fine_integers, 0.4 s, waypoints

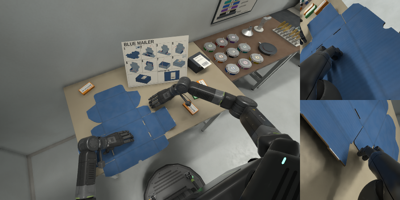R 563 -138 19, 37 -14 -92, 0 99 -16, 96, tips 15 -36 107, 21 130 107, 4 131 108, -13 131 105, -31 125 83. L 421 223 -3, 1 -2 -100, 0 100 -2, 96, tips 15 37 106, 21 -130 107, 4 -131 108, -13 -131 104, -31 -125 83. Base. Camera 156 176 885, 45 -24 -86, -46 -89 1
56276,-13817,1867,-451,27530,-2168,9600,1483,-3619,10653,2126,12990,10712,382,13055,10825,-1265,13100,10466,-3110,12502,8329,42147,22329,-281,-35,31358,-288,9600,1510,3676,10582,2105,-13020,10712,410,-13091,10771,-1271,-13069,10434,-3109,-12509,8318,0,0,0

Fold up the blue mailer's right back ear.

56355,-12711,890,-458,27511,-2156,9600,1410,-3633,10617,2145,12976,10749,386,13068,10819,-1261,13113,10458,-3111,12549,8359,42092,22341,-875,-23,31409,-251,9600,1401,3386,10858,2100,-13022,10707,367,-12687,10994,-1265,-13070,10428,-3113,-12558,8349,3,3,-1
